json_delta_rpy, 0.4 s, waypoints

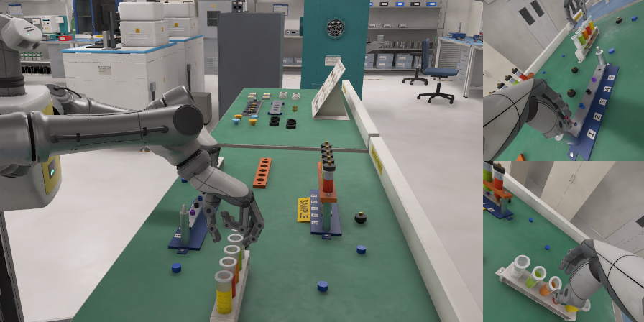R 536 -501 151, 0 0 -100, 94 -34 0, 41, tips 14 22 134, 26 79 135, 6 79 135, -11 44 71. L 535 -52 101, 1 0 -100, -58 81 0, 3, tips 17 -39 134, 26 -58 135, 7 -59 135, -11 -47 60. Base. Camera 397 -1249 567, 19 92 -33, 98 -21 0

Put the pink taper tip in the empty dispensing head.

{"right": {"position": {"x": 0.2, "y": 0.1, "z": 0.0}, "grip": 0.40, "thumb": {"thumb_x": -0.2, "thumb_y": 0.0, "thumb_z": 0.0}, "index": {"index_x": 0.0, "index_y": -0.5, "index_z": 0.5}, "middle": {"middle_x": 0.0, "middle_y": 0.2, "middle_z": 0.0}, "ring": {"ring_x": 0.0, "ring_y": -0.6, "ring_z": 0.3}}, "left": {"position": {"x": 0.0, "y": 0.0, "z": -22.0}, "grip": 0.00, "thumb": {"thumb_x": 0.0, "thumb_y": -9.0, "thumb_z": -2.9}, "index": {"index_x": -1.1, "index_y": 4.5, "index_z": -1.7}, "middle": {"middle_x": -0.2, "middle_y": 4.7, "middle_z": -2.1}, "ring": {"ring_x": 0.0, "ring_y": 0.7, "ring_z": 0.0}}, "base": {"forward": 0.0, "left": -0.4, "turn_left": 0.0}}
